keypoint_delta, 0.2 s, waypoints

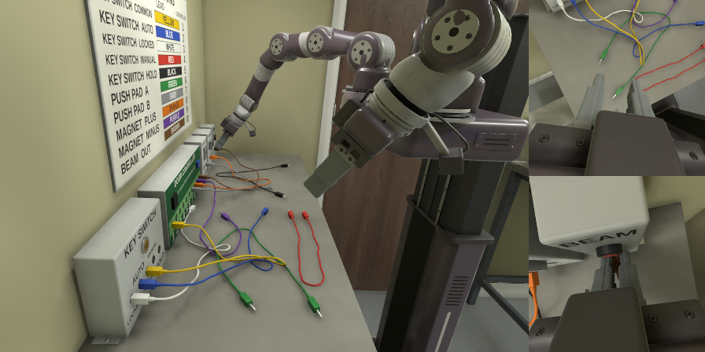R -181 353 1260, -56 83 -1, 1 2 100, 11. L 88 157 397, -47 81 34, 57 -1 82, 31. Base. Camera 419, 1 36 93, 100 -4 0

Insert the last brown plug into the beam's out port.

R492501500497499511497498490 L498500500500501500500501500 B500500500
